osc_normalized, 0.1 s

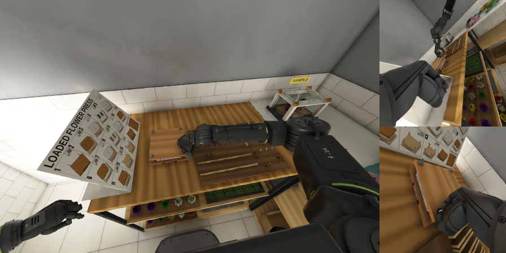R 474 -47 876, -1 0 -100, 79 61 -1, 5, tips 15 26 91, 15 50 92, 6 37 57, -8 35 50, -18 34 46. L 266 319 907, 20 -34 -92, -46 80 -39, 0, tips 17 -37 68, 15 -40 104, 5 -37 63, -9 -34 56, -19 -33 51. Base. Head -10 46. Camera 132 -13 1397, 69 -12 -72, -17 -99 0

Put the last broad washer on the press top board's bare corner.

[0.000, 0.000, -0.003, 0.000, 0.000, 0.000, 1.00, 0.000, 0.000, 0.000, 0.000, 0.000, 0.000, 0.000, 0.000, 0.000, 0.000, 0.000, 0.000, 0.000, 0.000, 0.000, 0.000, 0.000, 0.000, 0.000, 0.000, 0.000, 0.99, 0.000, 0.000, 0.000, 0.000, 0.000, 0.000, 0.000, 0.000, 0.000, 0.000, 0.000, 0.000, 0.000, 0.000, 0.000, 0.000, 0.000, 0.000, 0.000, 0.000]
